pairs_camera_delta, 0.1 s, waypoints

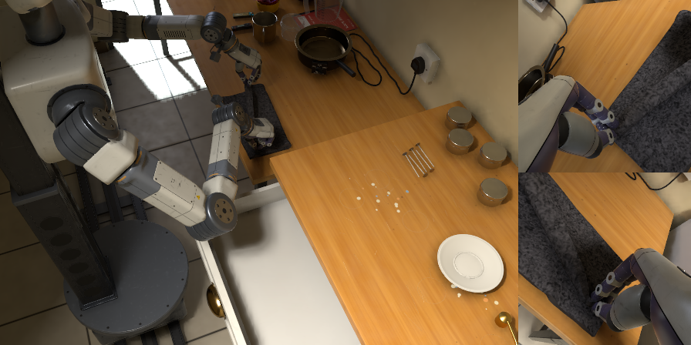R -3 -87 1604, 0 60 80, 84 -43 33, 0, tips 15 35 124, 23 46 124, 6 46 124, -10 43 56, -22 42 51. L -32 -298 1704, 1 60 80, -99 -8 8, 0, tips 14 -36 124, 24 -47 125, 6 -48 125, -10 -43 56, -22 -42 51. Camera 2004, 0 -60 -80

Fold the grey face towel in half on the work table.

R: position x=-1 y=+1 z=-1 rotation rx=-0.2 ry=-0.3 rz=-0.1 thumb thumb_x=+6 thumb_y=+41 thumb_z=-22 index index_x=-7 index_y=-18 index_z=-10 middle middle_x=-2 middle_y=-16 middle_z=-11 ring ring_x=+0 ring_y=+0 ring_z=+0 little little_x=+0 little_y=+0 little_z=+0 | L: position x=-26 y=+7 z=+10 rotation rx=+0.0 ry=-6.1 rz=-8.0 grip=+1 thumb thumb_x=+7 thumb_y=-40 thumb_z=-22 index index_x=-7 index_y=+18 index_z=-10 middle middle_x=-3 middle_y=+20 middle_z=-13 ring ring_x=+0 ring_y=+1 ring_z=+0 little little_x=+1 little_y=+1 little_z=+1
